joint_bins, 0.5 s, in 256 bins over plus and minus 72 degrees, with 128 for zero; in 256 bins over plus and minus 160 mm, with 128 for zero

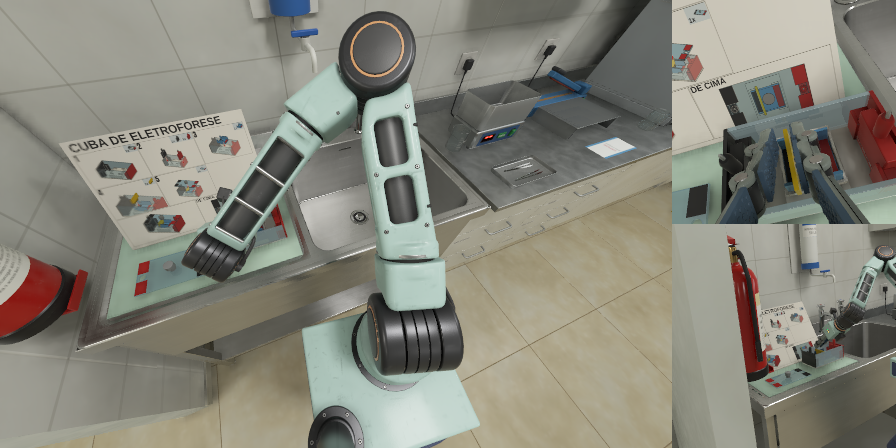R joints 10 50 81 139 67 -84 130, 412 287 95, 77 9 -63, 12 -99 0, 16. Torso joints 354. Base. Camera -9 118 581, 57 -14 -81, -24 -97 0

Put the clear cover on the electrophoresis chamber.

147 125 149 127 134 143 100 89 128 128 128 128
